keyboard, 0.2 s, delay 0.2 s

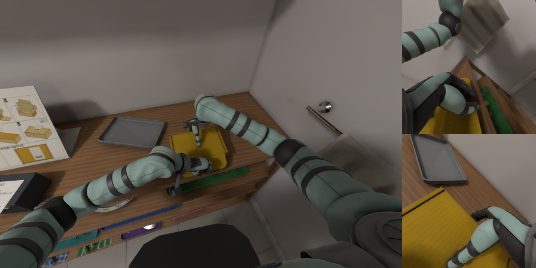R -19 487 394, 0 95 -30, -33 29 90, 81, tips 13 -12 103, 18 89 104, 3 89 106. L 15 507 242, 15 98 9, -90 17 -40, 12, tips 13 -27 104, 17 -52 105, 4 -51 104. Base. Head -10 45. Camera 1417, 1 76 65, 100 -1 0

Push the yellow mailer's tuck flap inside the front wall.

R> w1 L> f6 i1 middle -1 0 1
